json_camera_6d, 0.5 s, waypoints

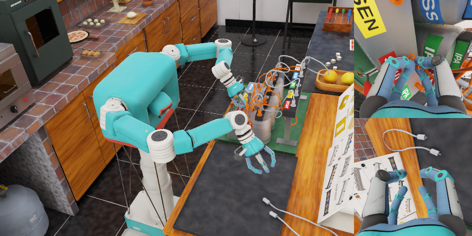R 331 185 1332, 54 83 11, 9 -19 98, 36, tips 0 -24 123, 25 0 123, 0 25 124, -25 0 123. L 341 -64 1747, 60 79 14, 80 -59 -11, 4, tips 0 12 120, 4 0 116, 0 -5 116, -15 0 122. Base. Camera 1138, -11 -80 -59
{"right": {"position": [0.331, 0.185, 1.332], "rotation": [-0.834, 0.521, 0.183, 0.094, -0.194, 0.977], "gripper": 0.036, "thumb": [0.000, -0.024, 0.123], "index": [0.025, 0.000, 0.123], "middle": [0.000, 0.025, 0.124], "ring": [-0.025, 0.000, 0.123]}, "left": {"position": [0.341, -0.064, 1.747], "rotation": [0.007, -0.179, 0.984, 0.799, -0.591, -0.114], "gripper": 0.004, "thumb": [0.000, 0.012, 0.120], "index": [0.004, 0.000, 0.116], "middle": [0.000, -0.005, 0.116], "ring": [-0.015, 0.000, 0.122]}, "base": [0.000, 0.000, 0.000]}

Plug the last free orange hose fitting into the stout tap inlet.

{"right": {"position": [0.333, 0.184, 1.333], "rotation": [-0.836, 0.518, 0.183, 0.093, -0.195, 0.976], "gripper": 0.037, "thumb": [0.000, -0.025, 0.124], "index": [0.026, 0.000, 0.123], "middle": [0.000, 0.024, 0.123], "ring": [-0.025, 0.000, 0.124]}, "left": {"position": [0.343, -0.053, 1.755], "rotation": [-0.004, -0.192, 0.981, 0.807, -0.580, -0.110], "gripper": 0.000, "thumb": [0.000, -0.017, 0.096], "index": [-0.026, 0.000, 0.084], "middle": [0.000, 0.026, 0.084], "ring": [0.027, 0.000, 0.076]}, "base": [0.000, 0.000, 0.000]}
